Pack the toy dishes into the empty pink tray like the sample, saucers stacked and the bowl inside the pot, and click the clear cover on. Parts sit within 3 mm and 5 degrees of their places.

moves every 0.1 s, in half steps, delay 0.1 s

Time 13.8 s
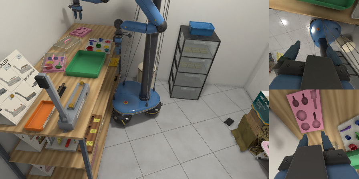C540 R356679746500600500593500464048e433615723 L475689596500600500509500600094e555626589

B518490500
B516491500
B509495500
hold
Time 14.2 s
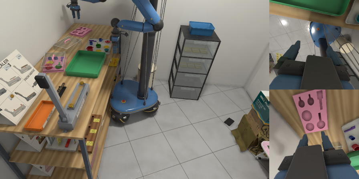C540 R349680751500600499593499464048e426615728 L467689602501600500509500600094e548626593

hold
hold
hold
hold
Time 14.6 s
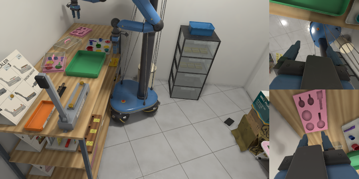C540 R351678750499600500593501464048e427615727 L470689600500600500509500600094e548626593

hold
hold
hold
hold
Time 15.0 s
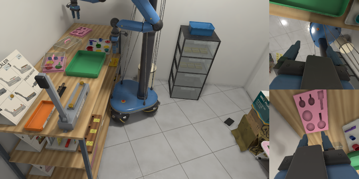C540 R349680751500600499593500464048e426615728 L468689601500600500509500600094e548626593

hold
R502506499e500506500 L502506499e500506500
R498522501e500520500 L498520501e500520500
R498538501e500534500 L496534501e500534500
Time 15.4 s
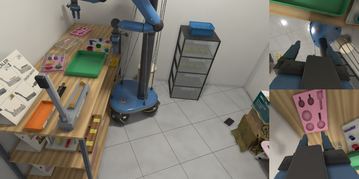C540 R350680750500600500593500464048e427616727 L469690601500600500509500600094e548627593

R498546501e500538500 L498546501e500540500
R500548500e498538501 L500548500e500540500
R500542500e498538501 L502544499e500540500
R502536499e500540500 L502538499e500540500
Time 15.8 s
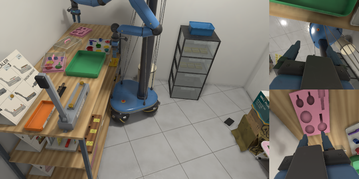C540 R350691751500600500593500464048e426623728 L468700601500600500509500600094e548635593

R500536500e500540500 L502536499e500538500
R500538500e500540500 L500538500e500540500
R500540500e500540500 L500540500e500540500
R500534500e500540500 L500532500e500540500
